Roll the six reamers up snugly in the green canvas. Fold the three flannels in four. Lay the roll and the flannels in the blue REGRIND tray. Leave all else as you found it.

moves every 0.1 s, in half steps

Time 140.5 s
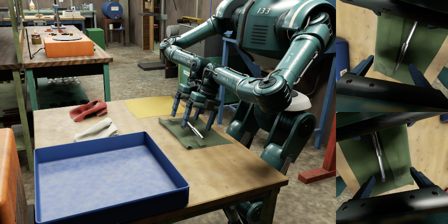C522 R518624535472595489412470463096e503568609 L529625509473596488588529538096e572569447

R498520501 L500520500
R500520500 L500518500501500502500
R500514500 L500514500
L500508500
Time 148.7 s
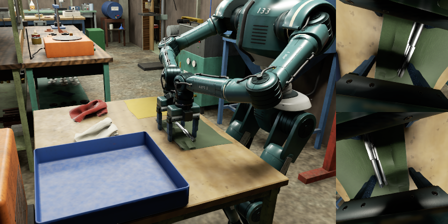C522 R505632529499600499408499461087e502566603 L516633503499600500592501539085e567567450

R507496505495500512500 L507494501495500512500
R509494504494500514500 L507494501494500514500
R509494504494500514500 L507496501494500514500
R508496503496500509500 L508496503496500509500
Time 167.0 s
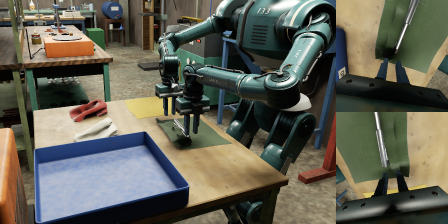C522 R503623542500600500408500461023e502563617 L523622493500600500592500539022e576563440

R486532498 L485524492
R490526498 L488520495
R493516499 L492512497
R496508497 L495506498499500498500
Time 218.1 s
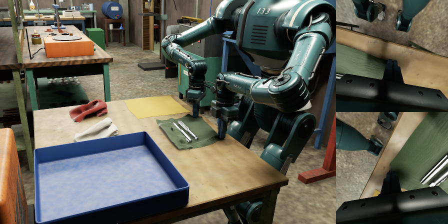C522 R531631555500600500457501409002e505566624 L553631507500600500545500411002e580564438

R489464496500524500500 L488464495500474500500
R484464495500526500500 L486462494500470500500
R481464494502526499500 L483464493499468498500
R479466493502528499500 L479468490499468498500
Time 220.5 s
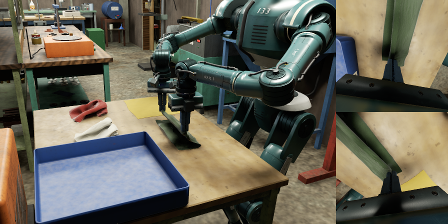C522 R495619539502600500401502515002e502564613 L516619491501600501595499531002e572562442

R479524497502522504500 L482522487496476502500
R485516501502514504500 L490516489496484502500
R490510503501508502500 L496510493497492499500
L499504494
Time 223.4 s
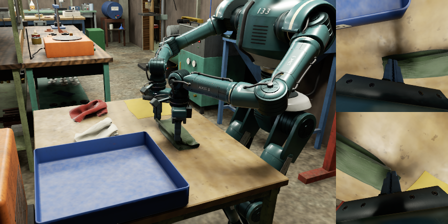C522 R490626537500600500407500537002e503567610 L511627490500600499495501600002e572571449

R498502501
L500500500500498500500
hold
hold
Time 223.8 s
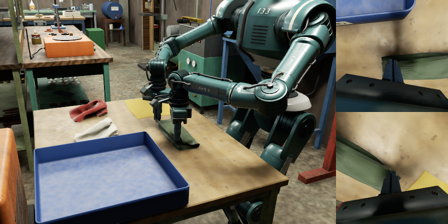C522 R490627537499600501407499537002e503567610 L510627490500600499491501600002e572572449

hold
hold
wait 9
R500500500500500500516 L500500500500500500516
hold
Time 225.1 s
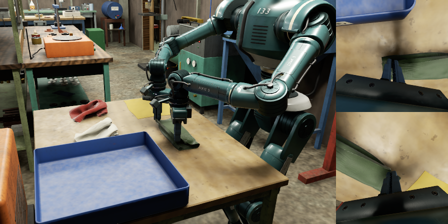C522 R490627537499600501407499537007e503567610 L511627490500600499491501600011e572572449

hold
R500500500
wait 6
L499500498
R496502502 L500500496500502500500
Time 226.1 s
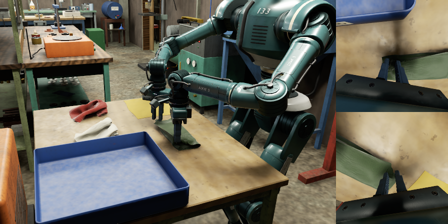C522 R490627537499600501407499537018e503567610 L510627490500600499491501600018e572572449

R493502504 L500502491500506500500
R487502506 L500502487500510500500
R483504506 L499502480500514500500
R479504508499498498500 L497502477500516500500
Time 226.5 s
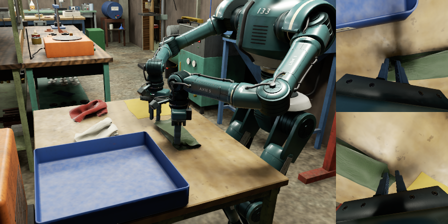C522 R487627538500600500407499537018e503566611 L510628487500600499500501600018e573571447

R478502509499496498500 L499502476502518499500
R478502509500494500500 L499500476502520499500
R479502508500492500500 L499500476500520500500
R481500507500488500500 L498500479499520498500
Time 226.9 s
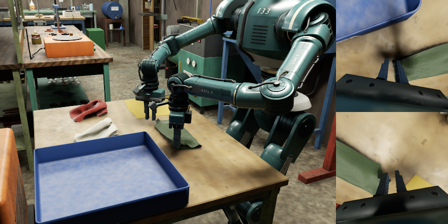C522 R482628540500600500405500532018e502566612 L510628482500600500514500599018e575570445

R487496504500486500500 L499496485499522498500
R495492503500484500500 L499492489500526500500
R500488500500482500500 L500490496500528500500
R504486498500480500500 L501488502500530500500
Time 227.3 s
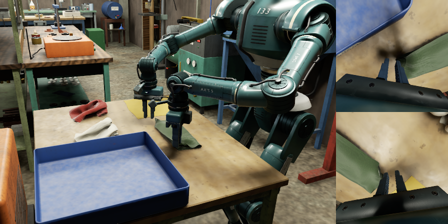C522 R481626541500600500402500520018e502564612 L510626480500600500533500594018e575568444

R505486497500478500500 L500486504500530500500
R507486496500478500500 L500486504500530500500
R509486496500478500500 L500486504500530500500
R507486496500478500500 L500486504500530500500
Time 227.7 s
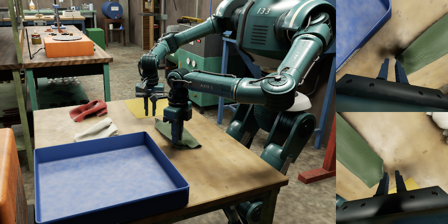C522 R483623540500600500400500504018e501563612 L510623481500600500553500585018e574566443

R507484496500478500500 L500486504500530500500
R507484496500480500500 L500486504500530500500
R505488497500482500500 L500486504500526500500
R504490498500486500500 L500490504500520500500
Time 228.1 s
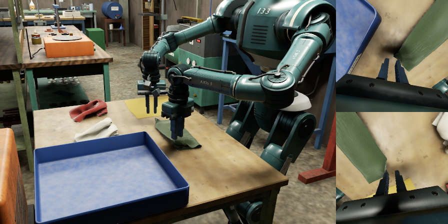C522 R484620539500600500401500489018e500561612 L510620482500600500570500572018e573564443

R504494498500490500500 L499494503500512500500e496488497
R502496499 L501498502500506500500
L500498500
hold
hold
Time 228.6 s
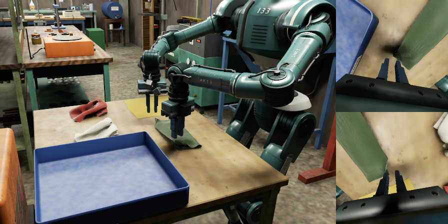C522 R485619539500600500401500486018e500561612 L510620482500600500573500569018e573562442

hold
R502500499500498500482 L499500503500502500482
R504502496500496500500 L498502505500504500500
R513504489500492500500 L498504514500510500500
R521504483499488498500 L499506525500518500500
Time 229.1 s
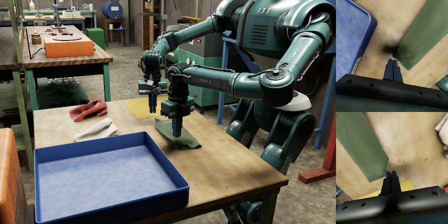C522 R486619538500600500401500483000e500561611 L510620483500600500575500566000e572562443

R526506476499482498500 L499506534500524500500
R530508471500480500500 L498508541500528500500
R534512470500480500500 L497512547500528500500
R536514469500480500500 L497516547500526500500
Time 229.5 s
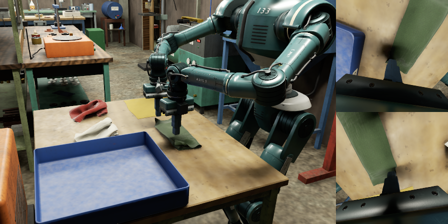C522 R492621532500600500405500470000e501562606 L509622492500600500586500550000e568564447

R532520470500484500500 L496522542500522500500
R526524476500488500500 L496524538500516500500
R516524483500492500500 L497522526
R507518492 L499518512500504500500
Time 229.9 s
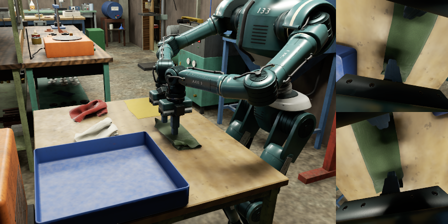C522 R498626527500600500408500461000e502565601 L508626499500600500592500540000e565566452

R504510496 L500512504
R502504499 L501506502
L500502500
hold
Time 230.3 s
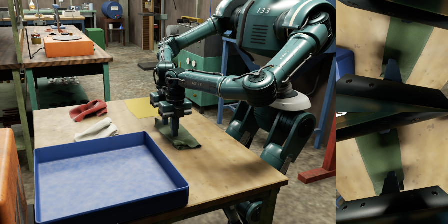C522 R498627527500600500408500460000e502566601 L509628500500600500592500539000e565567453

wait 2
R500502500 L500502500
R500506500 L500504500
R500506500 L500504500
R500506500 L500504500
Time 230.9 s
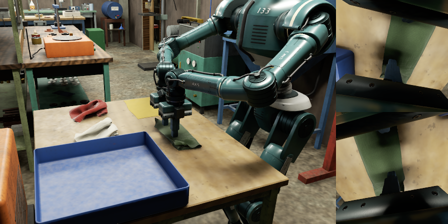C522 R498628527500600500408500460000e502566601 L508629500500600500592500539000e565567453

R500504500 L500504500
R500504500 L500506500
R500504500
R500506500 L500504500
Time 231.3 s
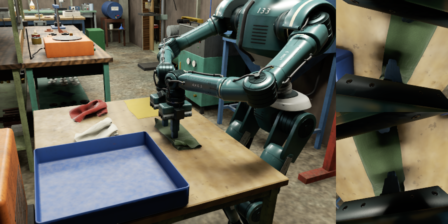C522 R498629527500600500408500460000e503566601 L508630500500600500592500539000e565567453

hold
hold
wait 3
L500502500
R503502501 L503502501
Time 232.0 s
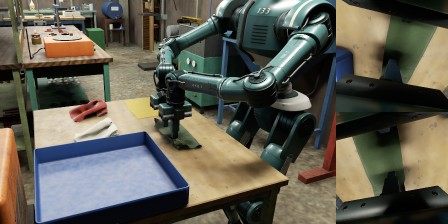C522 R498629527500600500408500460000e503567601 L508630500500600500592500539000e565567453

R506504504 L506504504
R512504505 L512504505
R514504506 L516504505
R514504506 L517504507500500500500
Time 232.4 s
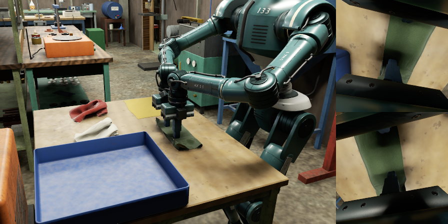C522 R500629528500600500408500460000e503567602 L511630501500600500592500539000e566568452

R516504505 L518504509
R517506507 L520504508
R517506507 L519504506
R517506507 L519504506500498500500
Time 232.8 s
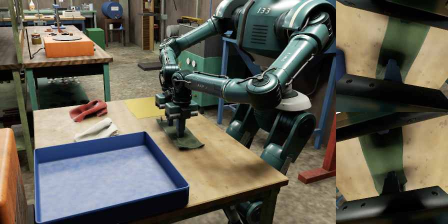C522 R503629529500600500408500460000e503568603 L514630503499600500592501539000e567569451

R517504507 L517506507
R517504507 L517506507
R515504508 L520504508
R515504508 L521504507
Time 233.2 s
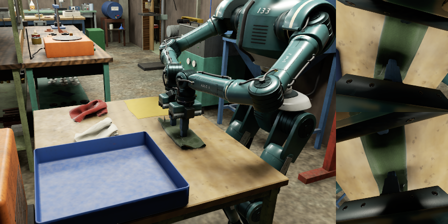C522 R507629530500600500408500460000e503568604 L518630504499600500592501540000e569570451

R517506507 L520506508
R517504507 L519504506
R517504507 L520504508
R517504507 L519506506
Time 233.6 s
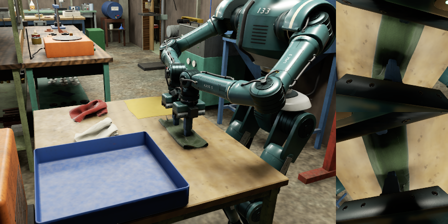C522 R510630531500600500408499461000e504569605 L521630506499600500592501540000e570570450

R514504506 L517506507
R511506504 L513504504
R508506503
R506506504501500497500
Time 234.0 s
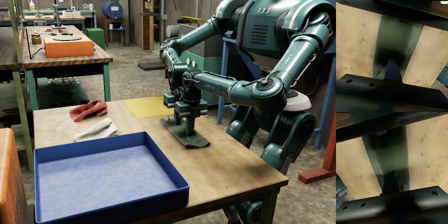C522 R511630532499600500408499461000e504569606 L523630506499600500592501540000e571571450

hold
hold
hold
hold
R503502501 L503500501
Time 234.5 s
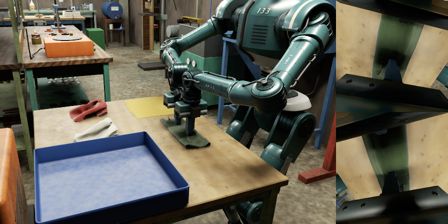C522 R511630532500600500408500461000e504569606 L523630506499600500592501540000e571571450

R504496503 L503496501
R504488503 L504486500501500497500
R509482504 L507480501
R517486507 L514484506
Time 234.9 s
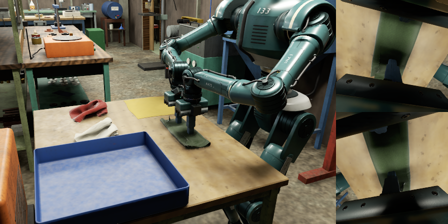C522 R512628532500600500408500461000e504569607 L524628506500600500592500540000e571570449

R526494512 L523494511
R526502512 L522502509
R519506506 L516508505
R510508502 L508508503
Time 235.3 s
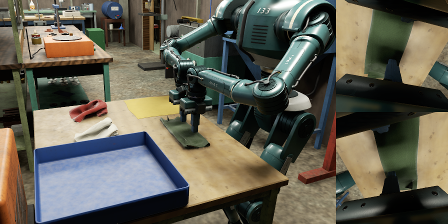C522 R517627535500600500408500461000e504570608 L528628508500600500592500540000e572571449

R504506500 L504506503
R500504500
L500502500
hold
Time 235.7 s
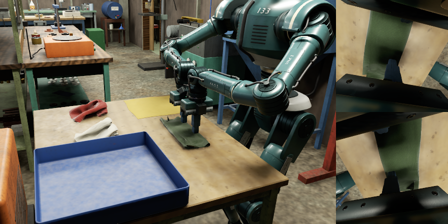C522 R517628535501600500408501461000e505570608 L528628509501600500592500540000e572571449

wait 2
R500502500 L500502500
R500504500 L500504500
R501504502 L500504500
R501504502 L500504500
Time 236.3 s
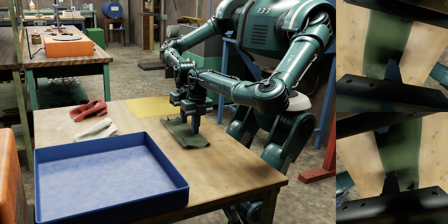C522 R517629535501600500408501461000e505570608 L528629508501600500592499540000e572571449

R500506500 L500504500
R500506500 L500504500
R500506500 L500504500
L500504500
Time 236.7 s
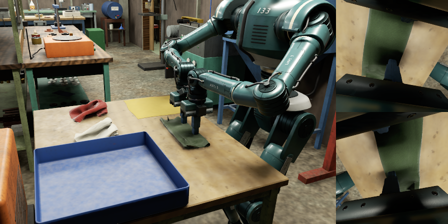C522 R517629535500600500408500460000e505570608 L528630508501600500592500540000e572572449

L500504500
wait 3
R503504501 L503504501
R508504503 L506504504
R514504506 L513504504
R518504509 L517504507
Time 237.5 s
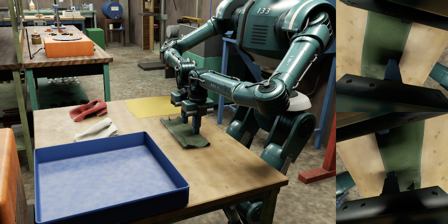C522 R518629535500600500408500460000e505571609 L529630509500600500592500540000e573572449

R515502508 L519504506
R517504507502502499500 L519502506
R518504509 L519504506
R518504509 L517504507
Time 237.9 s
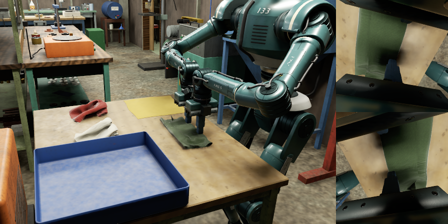C522 R522629537501600501408501461000e506572609 L533630511500600500592500540000e574573449

R517502507500500500500 L519504506500502500500
R517502507 L519504506
R517504507 L517502507
R514504506 L513500507
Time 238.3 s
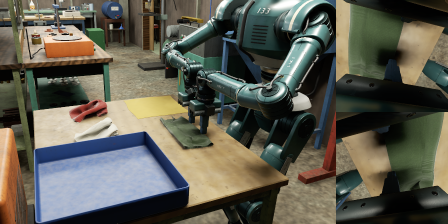C522 R526630539500600500408501461000e506573610 L537631512500600500592500539000e575574449

R509504504 L509502504
L505502502
R502502499 L503502501
hold
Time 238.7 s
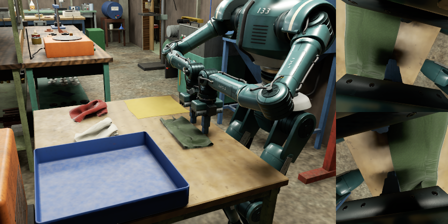C522 R527631539501600501408501461000e507573611 L538631513500600500592500539000e575574449

R500500500
hold
R500498500500500500540 L500498500500500500540
R500498500500500500540 L500498500500500500540
R501492502500500500540 L502492499500500500540
